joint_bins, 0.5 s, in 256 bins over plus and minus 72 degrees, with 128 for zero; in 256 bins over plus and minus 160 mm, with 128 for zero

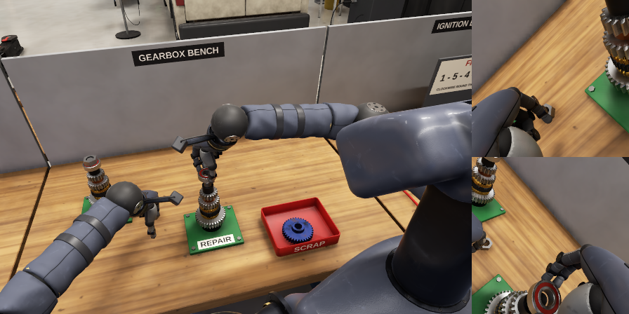R joints 94 4 -82 87 58 -88 73, 552 105 1047, 0 0 -100, 99 15 0, 38, tips 15 21 124, 25 73 125, 6 75 125, -10 43 57, -22 42 52. L joints 70 62 -75 107 61 -57 33, 565 258 911, 1 0 -100, -96 29 -1, 38, tips 15 -10 125, 15 -83 126, 6 -44 74, -10 -40 66, -22 -39 60. Torso joints 666. Camera -64 255 1572, 75 -28 -61, -37 -93 -2

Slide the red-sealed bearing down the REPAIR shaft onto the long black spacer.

119 140 136 117 173 164 13 60 128 128 128 128 128 128 128 128 128 128 128 127 128 128 128 133 138 129 127 141 129 115 102 128 128 128 128 128 128 128 128 128 128 128 128 128 128 128 127
